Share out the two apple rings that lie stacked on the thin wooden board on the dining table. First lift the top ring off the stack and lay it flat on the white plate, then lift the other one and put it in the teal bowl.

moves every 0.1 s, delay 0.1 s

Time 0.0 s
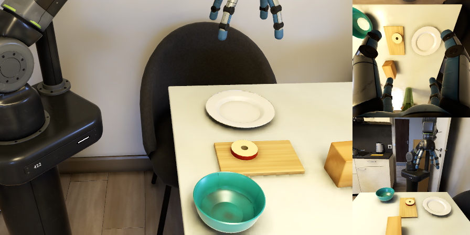C534 R539575458500600500567500575150t500414647i586500647m500586647r414500647e452534477

hold
R500503499t500506500i494500500m500494500r506500500
R501507496t500512500i489500500m500489500r511500500
R502513492i489500500m500489500r511500500
R503520488t500509499i490500499m500490499r510500499
R504527484t500506500i489500500m500489500r511500500
R504534480t500505500i489500500m500489500r511500500
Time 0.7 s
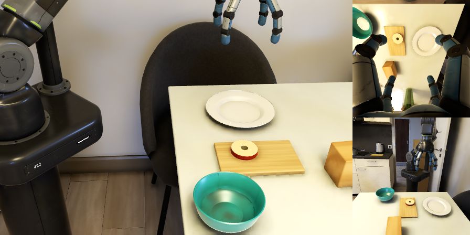C534 R540578456500600500567500575131t500427647i573500647m500573647r427500647e453535477

R505539477t500506500i488500500m500488500r512500500
R506542475t500507500i489500500m500489500r511500500
R506544475t500507500i489500500m500489500r511500500
R506545475t500508500i490500500m500490500r510500500
R505546477t500508500i495500500m500495500r505500500
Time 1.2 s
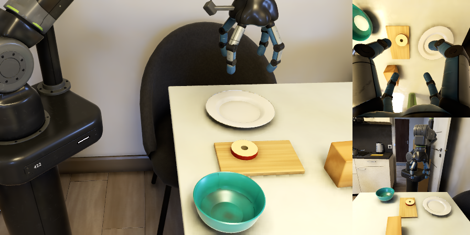C534 R542593447500600500567500575105t500436647i557500647m500557647r443500647e456538478

R504546480t500509500i496500500m500496500r504500500
R504547482t500509500
R503547485t500508499i483500497m500483497r517500497
R503546488t500501500i499500500m500499500r501500500
R502544490t500501500
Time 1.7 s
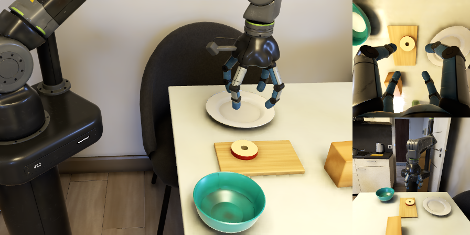C534 R543612439500600500566500575083t500449647i548500646m500548646r452500646e461543477

R502540493
R501537495
R500532498
R500528499
R500523499
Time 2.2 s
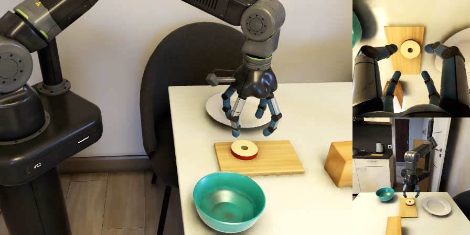C534 R544629436500600500567500575083t500450647i549500647m500549647r451500647e464549478

R500519499
R500514500
R500510500
R500506500
hold
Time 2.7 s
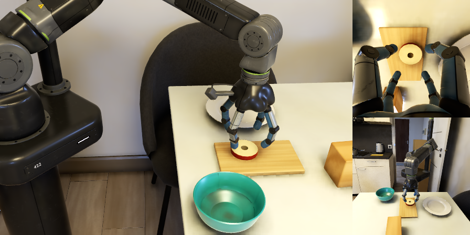C534 R544636435500600500567500575083t500450647i549500647m500549647r451500647e466552479

hold
R500501500
hold
hold
R500505500
R500510499
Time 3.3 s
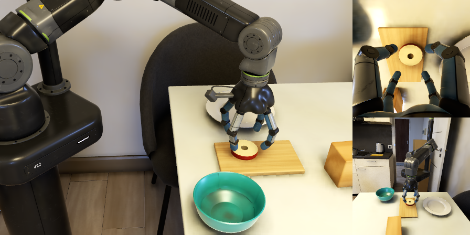C534 R544637435500600500567500575083t500450647i549500647m500549647r451500647e466552479

R499515498
R499516498t500503500i497500500m500497500r503500500
R500515499t500506500i492500499m500492499r508500499
R500514500t500502500i498500500m500498500r502500500
R500511500t500507499i490500498m500490498r510500498
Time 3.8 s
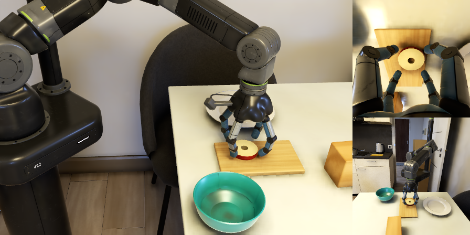C534 R544643435500600500567500575076t500454647i545500646m500545646r455500646e467554479

R500508500t500499500i502500500m500502500r498500500
R500505500
hold
hold
hold
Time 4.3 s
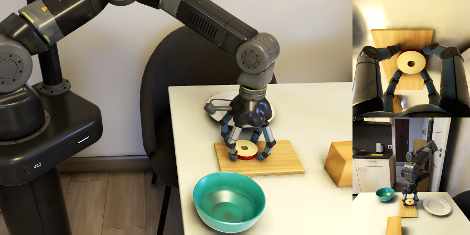C534 R544645435500600500567500575077t500454647i546500646m500546646r454500646e468556479

hold
R500501500
R500502500
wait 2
R500500500
R500499500t500503500i498500500m500498500r502500500
R500498500t500505500i495500500m500495500r505500500
Rt500505500
Rt500505500i495500500m500495500r505500500
Rt500505500i496500500m500495500r505500500
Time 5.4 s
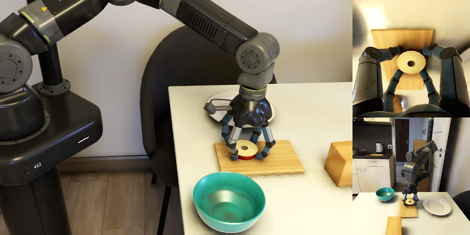C534 R544645435500600500567500575067t500459647i542500646m500542646r458500646e468555479

Rt500505500i496500500m500495500r505500500
Rt500500499i496500500m500501500r499500500
Rt500503499m500497499r503500499
Rt500506498i492500498m500491498r508500498
Rt500510498i488500497m500486497r514500497
hold
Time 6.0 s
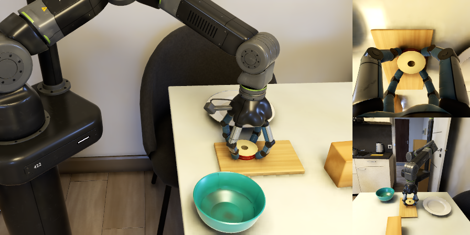C534 R544645435500600500567500575063t500461646i539500646m500540646r460500646e468555479

R500495500i488500497r513500497
R500488501
R500477505
R501470512
R502472528
R504479546
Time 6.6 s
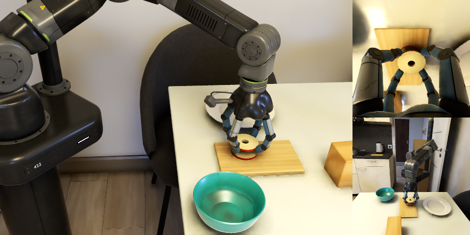C534 R544640436500600500567500575061t500462646i539500646m500539646r461500646e466553479

R504489560
R505495568
R505499571
R505500572
R504501567
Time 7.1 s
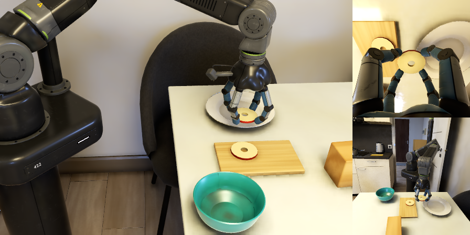C534 R546634458500600500567500575060t500462646i539500646m500539646r461500646e461553486

R504504559
R503510546
R502516533
R501518519
R501515509
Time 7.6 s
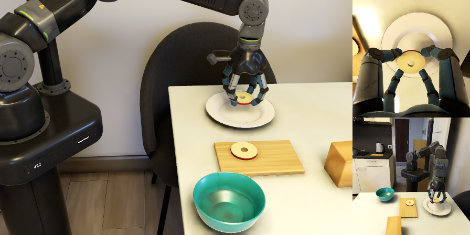C534 R548636481500600500567500575060t500462646i539500646m500539646r461500646e459558492

R501510503
hold
hold
hold
hold
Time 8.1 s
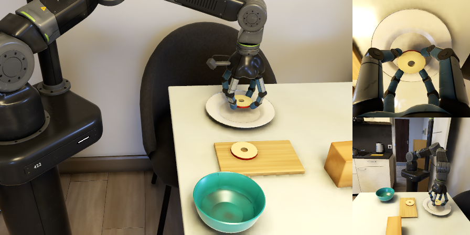C534 R549641483500600500567500575060t500462646i539500646m500539646r461500646e459560493

R499505500
R499511501
R499515501
R499515501
R500513500
R500510500t500506499i491500498m499491498r509500498
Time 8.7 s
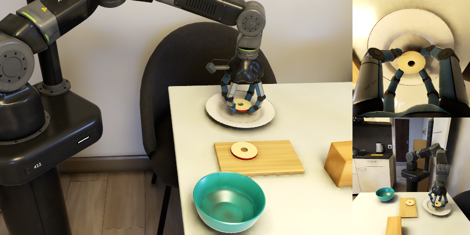C534 R548644484500600500567500575060t500462646i539500646m500539646r461500646e459562493

R500507500t500502499i497500499m500497499r503500499
R500503500t500499500i501500500m500501500r499500500
Rt500499500m500501500r499500500
Rt500498500i502500500m500502500r498500500
Rt500498500i502500500m500502500r498500500
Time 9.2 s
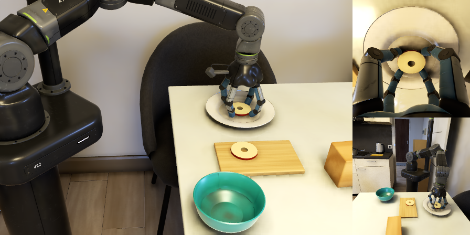C534 R548647483500600500567500575064t500461647i540500646m500541646r459500646e460563493

Rt500495500i505500500m500505500r495500500
Ri504500500r496500500
Rm500503500
Rr499500500
Rt500499500
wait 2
R500492500
R500483499t500497500i503500500m500503500r497500500
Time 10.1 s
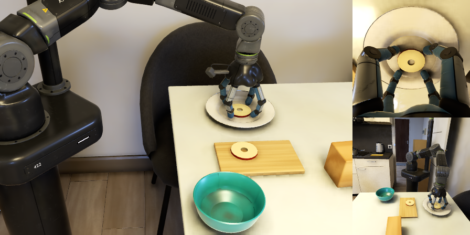C534 R548647483500600500567500575074t500455646i545500646m500545646r455500646e460563493

R500469493t500495500i505500500m500505500r495500500
R499462483
R498467464
R496479448
R496491436
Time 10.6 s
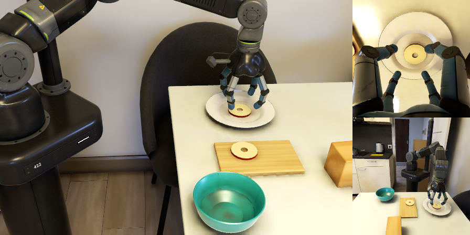C534 R548636479500600500567500575083t500451646i549500646m500549646r451500646e459557492

R495497432
R495499431
R495500432
R496501437
R496504445
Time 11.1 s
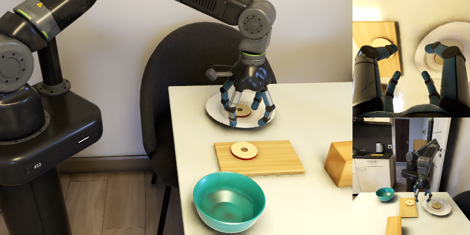C534 R545634453500600500567500575083t500450646i549500646m500550646r450500646e462552484

R497509458
R498513470
R499515482
R499514491
hold
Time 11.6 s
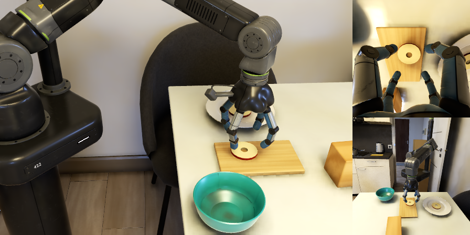C534 R544637436500600500567500575083t500450646i549500646m500550646r450500646e466552478

hold
R500501500
hold
hold
R500504500
R500509500t500503500i497500500m500497500r503500500
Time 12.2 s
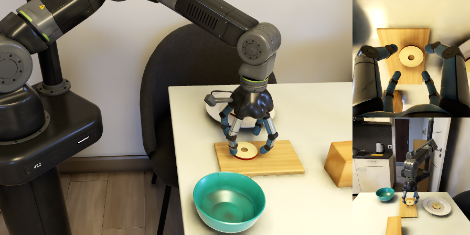C534 R544640435500600500567500575083t500450646i549500646m500550646r450500646e467553478

R500512500
R500512500t500506499i491500499m500491499r509500499
R500510500t500501500i499500500m500499500r501500500
R500508500t500504500i494500500m500494500r506500500
R500505500t500499501i502500501m500502501r498500501
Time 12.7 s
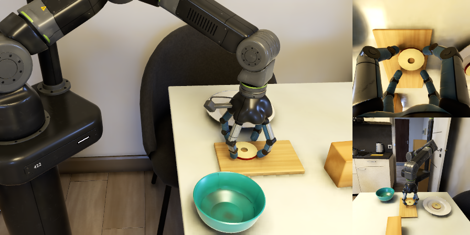C534 R544644435500600500567500575074t500455646i544500646m500544646r456500646e467554478

hold
R500501500
Rt500503500i497500500m500497500r503500500
Rt500506500i495500500m500495500r505500500
Ri495500500m500495500r505500500
Rt500506500i495500500m500495500r505500500
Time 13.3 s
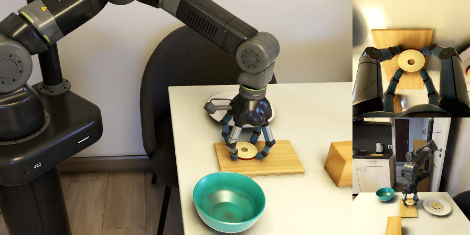C534 R544645435500600500567500575068t500458647i542500647m500542647r458500647e468555478

Rt500506500i495500500m500495500r505500500
Rt500506500i495500500m500495500r505500500
Rt500501500i495500500m500499500r505500500
Rt500503499i497500499m500496499r503500499
Rt500505498i493500498m500492498r507500498
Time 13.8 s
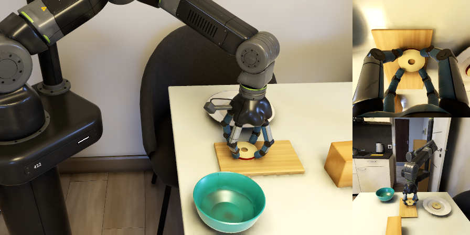C534 R544645435500600500567500575058t500464647i536500647m500538647r464500647e468555478

Rt500506498i493500498m500492498r507500498
Rt500507498i492500498m500491498r508500498
Ri491500497m500490497r510500497
Rt500506499i489501497m500489497r511501497
Rt500506498i488501496m500488496r512501496
hold
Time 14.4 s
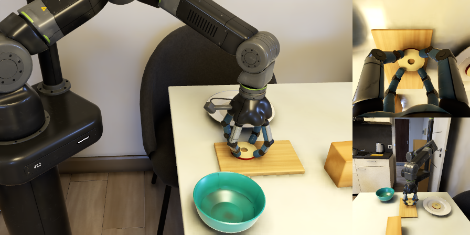C534 R544645435500600500567500575050t500469646i533500646m500535646r466500646e468555478

hold
R500495500m500488497
R500488500
R500476500
R500466499
R498456492
R494451482
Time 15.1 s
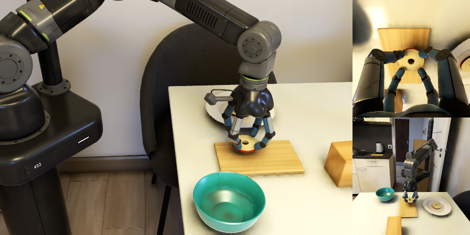C534 R544637435500600500567500575050t500469646i533500646m500534646r466500646e466552478

R489459464
R483473448e502486482
R480487436
R478495431
R478498430
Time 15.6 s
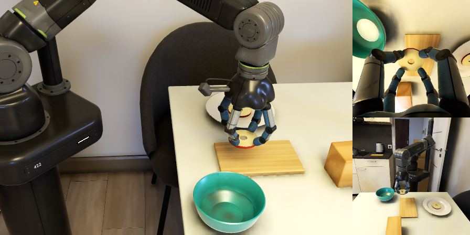C534 R538624418500600500567500575050t500469646i533500646m500534646r466500646e465545473

R478500431
R479502436
R482505443
R486510456
R490515468
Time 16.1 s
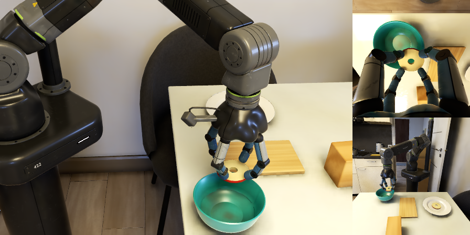C534 R529625392500600500567500575050t500469646i533500646m500534646r466500646e469543461

R494517482
R496515491
R498510497
hold
hold
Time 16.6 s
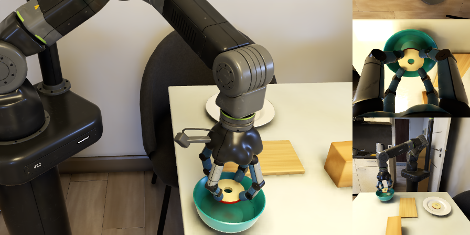C534 R526630386500600500567500575050t500469646i533500646m500534646r466500646e472545456

hold
R501508500
R502516499
R502525499
R501527499
R500527500
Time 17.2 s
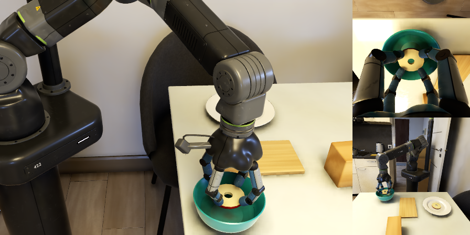C534 R527634385500600500567500575050t500469646i533500646m500534646r466500646e473547456

R500524499
R500519500
R500514500
hold
R500503500
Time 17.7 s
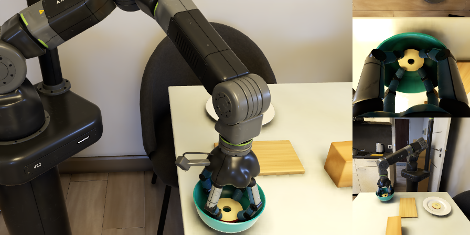C534 R527644385500600500567500575050t500469646i533500646m500534646r466500646e475551455

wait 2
Rt500505498i491500497m500490497r510500497
Rt500501500i496500499m500495499r504500499
Rt500496501i502500501m500501500r498500501
Rt500494501i504501501m500504500r496501501
Rt500494501i505501501
hold
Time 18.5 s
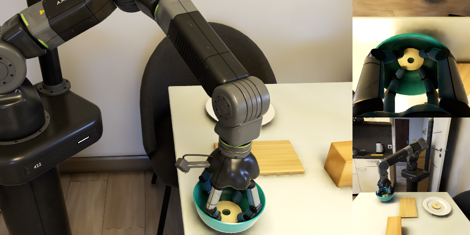C534 R527645385500600500567500575053t500466646i534500646m500534646r465500646e475551455

hold
Ri502500500
R500496500
R500488500
R500475500t500494500i508500500m500505501r494500500
R500460500t500489500i512500500m500511501r489500500
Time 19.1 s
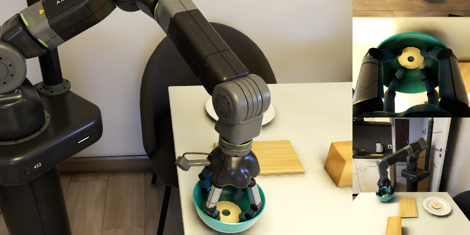C534 R527643385500600500567500575060t500462647i538500646m500538646r463500647e475551455

R500448500t500485500i516500500m500516500r484500500
R500439500t500487500i513500500m500514500r486500500
R500439500
R500444500
R500455500
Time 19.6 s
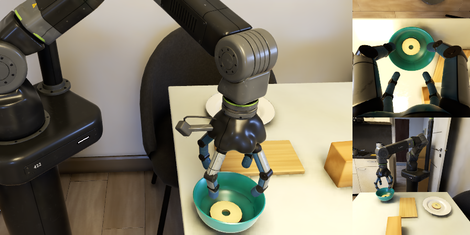C534 R527621385501600500567500575093t500445647i555500647m500554647r446500647e470543456

R499467500
R500479499
R500489500
hold
hold
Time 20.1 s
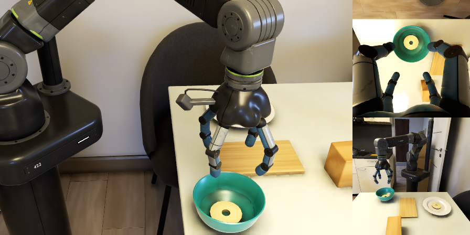C534 R527610385500600500567500575095t500445647i555500647m500555647r445500647e467539455

hold
hold
hold
hold
hold
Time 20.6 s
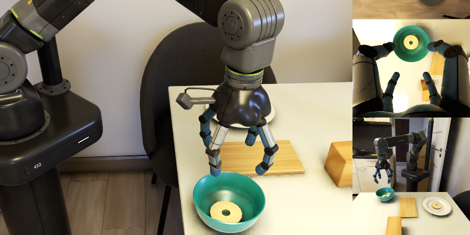C534 R527610385500600500567500575095t500445647i555500647m500555647r445500647e467539455

hold
hold
hold
hold
hold
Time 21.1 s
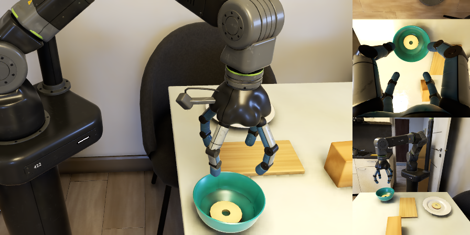C534 R527610385500600500567500575095t500445647i555500647m500555647r445500647e467539455

done
